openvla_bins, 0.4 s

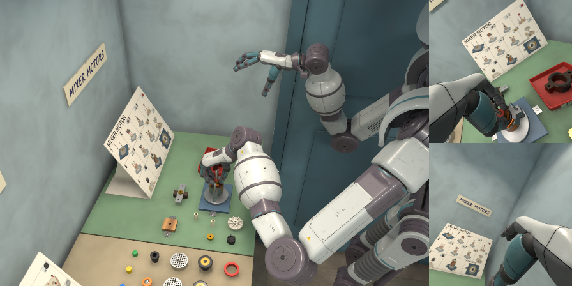R 141 -240 1453, -58 56 59, -73 -67 -9, 119, tips 21 -14 152, 30 130 154, 6 130 154. L 3 140 1484, 2 78 62, 99 7 -13, 12, tips 21 -36 153, 34 -69 155, 9 -67 155. Base. Camera 1156, 1 -77 -63

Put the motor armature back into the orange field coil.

128 128 128 128 128 128 255 128 128 128 128 128 128 128 128 128 128 128 128 128 128 128 35 128 132 128 128 125 128 128 125 128 128 128 128
